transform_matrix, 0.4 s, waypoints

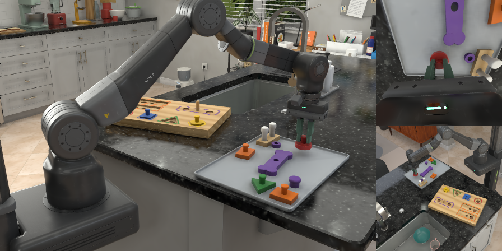R 723 -188 59, 0 0 -100, -33 95 0, 18. Base. Camera -248 -881 531, 56 75 -35, 80 -60 -1
matrix: -0.945 -0.327 0.004 0.723 -0.327 0.945 0.004 -0.188 -0.005 0.003 -1.000 0.059; gripper: 0.018
base: 0.000 0.000 0.000

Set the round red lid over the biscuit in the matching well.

matrix: -0.945 -0.327 0.005 0.721 -0.327 0.945 0.004 -0.183 -0.006 0.002 -1.000 0.075; gripper: 0.000
